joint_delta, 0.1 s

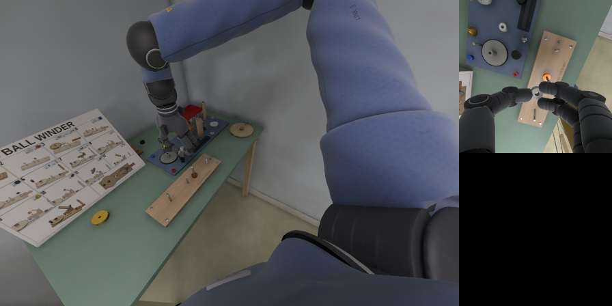R joints 122 28 -110 125 -71 20 -41, 602 -65 153, 1 0 -100, -70 -72 -1, 9, tips 0 -17 158, 15 15 160, -15 14 160. Torso joints 588. Base. Camera 129 -41 577, 63 -32 -70, -45 -89 0

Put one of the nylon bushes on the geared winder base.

R483489520553513484679491t500504498i500496498m500496498
